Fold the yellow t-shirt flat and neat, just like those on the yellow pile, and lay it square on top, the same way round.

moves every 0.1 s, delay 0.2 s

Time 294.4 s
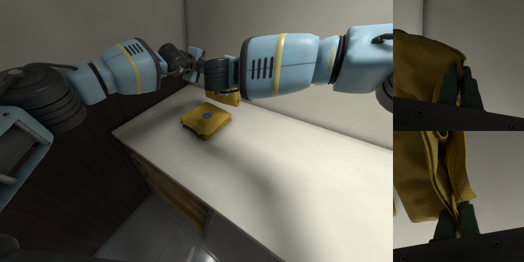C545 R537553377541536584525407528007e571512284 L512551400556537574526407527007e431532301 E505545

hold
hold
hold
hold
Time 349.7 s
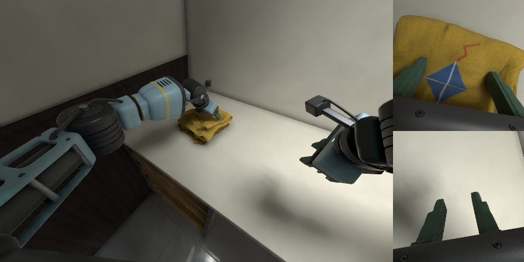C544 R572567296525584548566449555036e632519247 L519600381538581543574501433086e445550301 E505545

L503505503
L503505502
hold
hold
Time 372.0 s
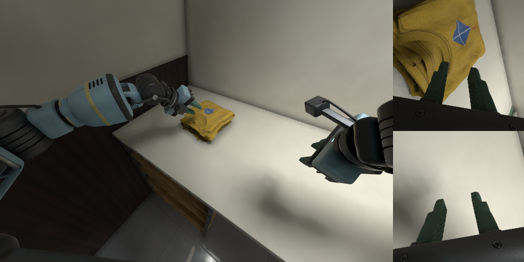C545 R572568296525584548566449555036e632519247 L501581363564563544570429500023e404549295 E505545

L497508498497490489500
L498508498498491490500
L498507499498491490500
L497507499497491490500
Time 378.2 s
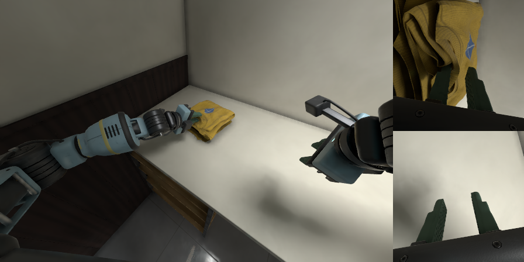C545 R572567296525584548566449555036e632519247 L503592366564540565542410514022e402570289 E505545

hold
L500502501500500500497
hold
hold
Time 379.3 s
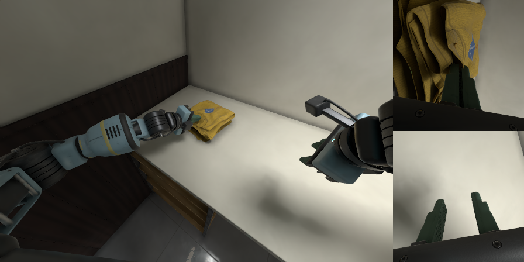C545 R572567296525584548566449555036e632519247 L503594366564540565542410514002e403571289 E505545

L497500496497498497500
L497500495497498497500
L497500495497498497500
L497501495497498497500
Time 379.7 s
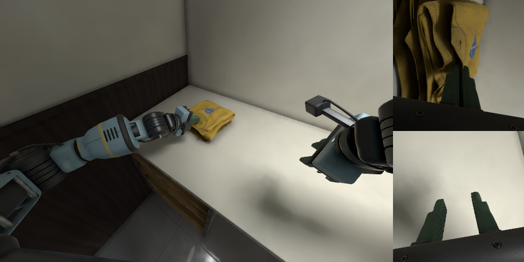C545 R572567296525584548566449555036e632519247 L502593365564541566538409520002e402573288 E505545

L497500495497498497500
L497501495497498497500
L497501495497498497500
L497500495497498497500
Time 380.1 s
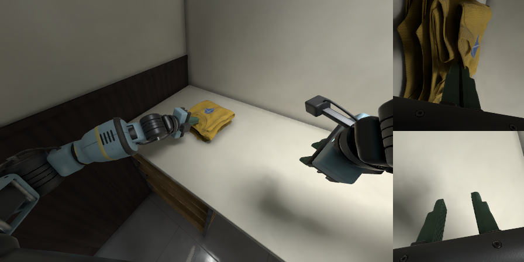C545 R572567296525584548566449555036e632519247 L500594362563541566533409525002e400575286 E505545

L497500496498499497500
L498501497499499498500
L500500499e499497501
Le499496502
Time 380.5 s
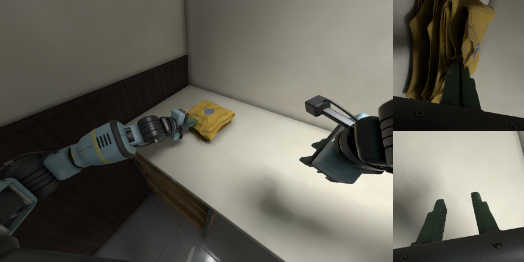C545 R572567296525584548566449555036e632519247 L499594360564540566529409529002e399576284 E505545

hold
hold
hold
hold
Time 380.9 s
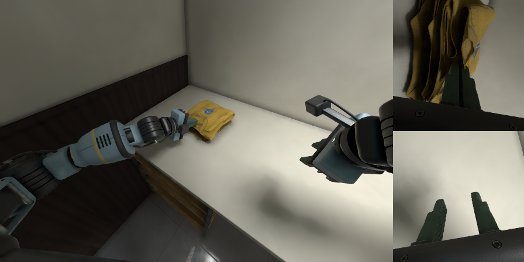C545 R572567296525584548566449555036e632519247 L499594360564540566528408529002e398576284 E505545

hold
L499500499
L498499497
L498499496
L497499496
L497499496
L498499496
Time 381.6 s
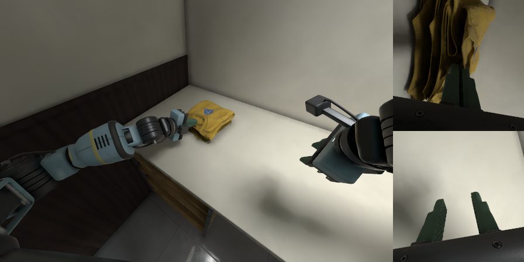C545 R572567296525584548566449555036e632519247 L499594359563540566528409529002e397576284 E505545

L498499496
L498500496
L498500496
L497500497
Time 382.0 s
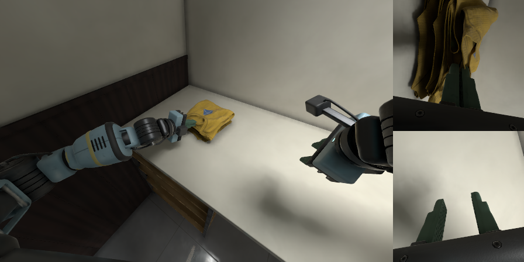C545 R572567296525584548566449555036e632519247 L497593357563540566528409529002e396576283 E505545

hold
hold
hold
hold
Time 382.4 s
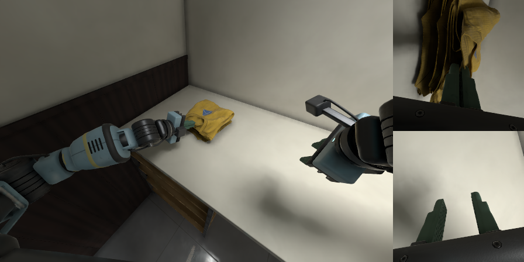C545 R572567296525584548566449555036e632519247 L497593356563540566528408529002e395576282 E505545

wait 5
L500500499
L500501499
L499502499
L499503498
hold
L500501499
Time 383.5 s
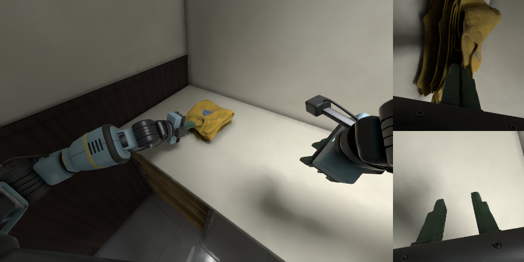C545 R572567296525584548566449555036e632519247 L496594356563540566528409529002e395577282 E505545

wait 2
L500500500
hold
L500500500499500500513
hold
L500500500500500500500
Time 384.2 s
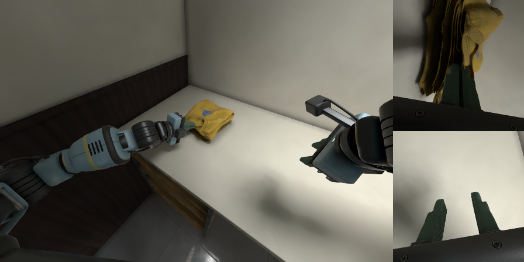C545 R572567296525584548566449555036e632519247 L496595355564540566528409529002e394577281 E505545

hold
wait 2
L499500499
L498500498
L497500497
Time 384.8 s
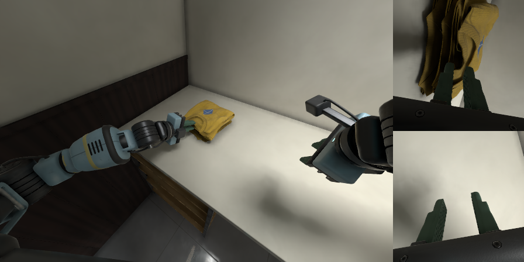C545 R572567296525584548566449555036e632519247 L496595355564541566528409529015e395577281 E505545

L496499496
L495498495
L494498494
L494497493
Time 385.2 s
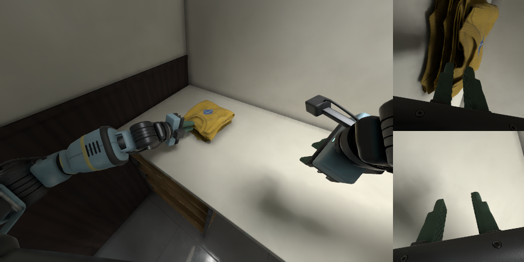C545 R572567296525584548566449555036e632519247 L495594354564541566528409529015e393577280 E505545

L495497494
L496498495
L498499498
hold
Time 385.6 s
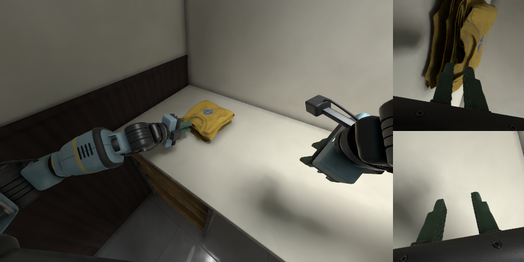C545 R572567296525584548566449555036e632519247 L493593351564541566528409529015e390577278 E505545

hold
hold
L498495498499500501540e497491502
L495490495498500502540
L493487493497500504540
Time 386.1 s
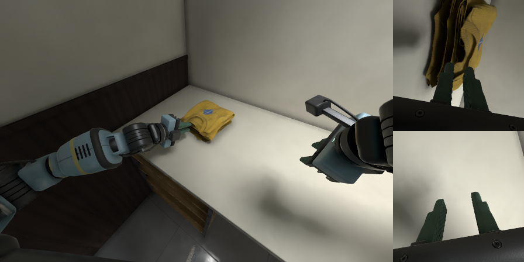C545 R572567296525584548566449555036e632519247 L492593351563541566528409529015e390577278 E505545

L493486492496501504540
L492483492495501504538
L491482491495500505500
L491480490495500505500
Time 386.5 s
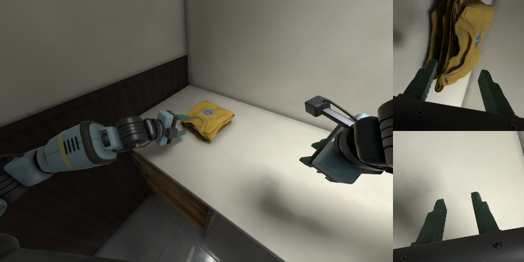C545 R572568296525584548566449555036e632519247 L490588348562546564532411533066e387570279 E505545

L491480490495500505500e494478503
L490480490495500506500
L490480490495500506500
L490480490495500505500
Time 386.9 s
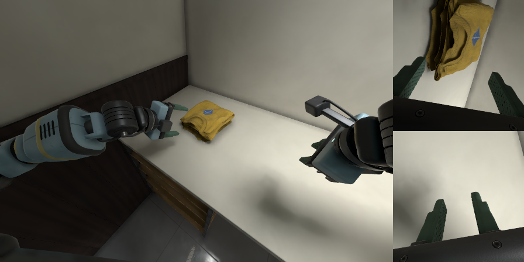C545 R572567296525584548566449555036e632519247 L486579344558555560538417540090e384562280 E505545

L490481491495500505500
L492483492495500505500
L493484492495500504500
L494486493496500503500
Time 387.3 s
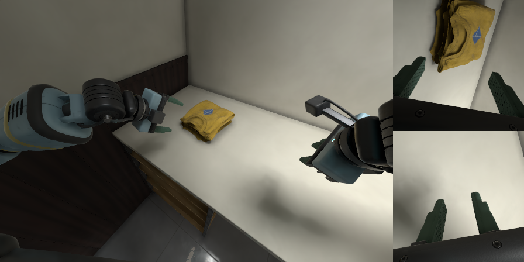C545 R572567296525584548566449555036e632519247 L481570339553564555545423546090e383554281 E505545

L494489495497500503500
L497494497
L499498499
hold
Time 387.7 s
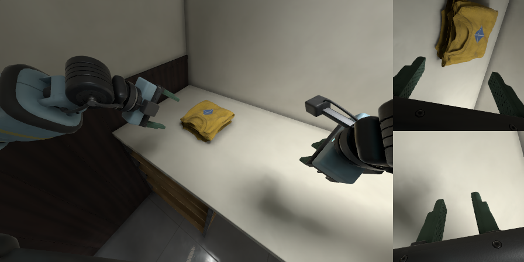C545 R572567296525584548566449555036e632519247 L478564336549570551549429551090e382549282 E505545

hold
hold
hold
hold
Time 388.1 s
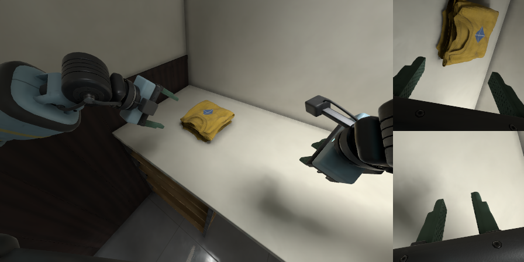C545 R572567296525584548566449555036e632519247 L478564336549571551549429551090e382549282 E505545

hold
hold
hold
hold
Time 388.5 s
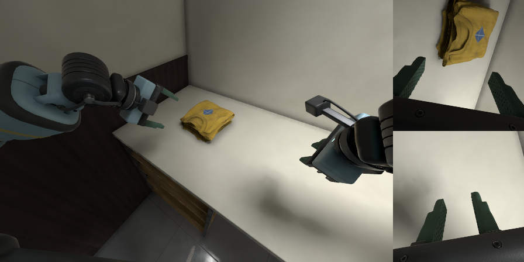C545 R572567296525584548566449555036e632519247 L478564336549571551549429551090e382549282 E505545

done
